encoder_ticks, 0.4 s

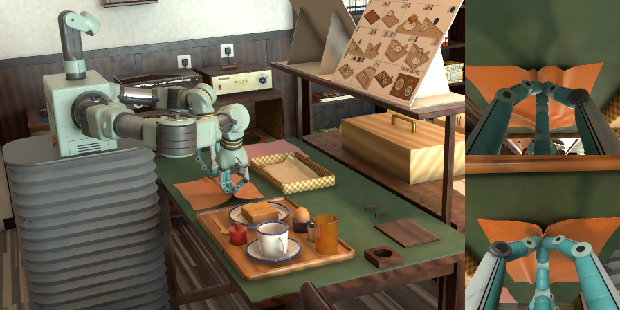R joints 93 73 -98 119 -108 88 52, 395 -320 38, 1 25 -97, -84 53 13, 0, tips 0 -9 145, 7 4 144, -5 4 145. L joints 77 5 -78 103 -135 106 88, 406 -117 38, -1 -26 -97, 89 44 -13, 0, tips 0 7 147, 7 -4 147, -6 -4 148. Torso joints 245. Base. Camera -201 -2000 702, 32 90 -30, 93 -36 -6
3108,2877,933,3407,819,3055,2638,0,0,-9,145,7,4,144,-5,4,145,2922,2107,1156,3215,508,3257,3051,0,0,7,147,7,-4,147,-6,-4,148,245,0,0,2048

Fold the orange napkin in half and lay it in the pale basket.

3108,2877,933,3407,819,3054,2638,0,0,-6,144,3,2,142,-2,1,143,2922,2102,1156,3234,503,3264,3070,53,0,35,146,30,-17,147,-30,-17,147,245,0,0,2048
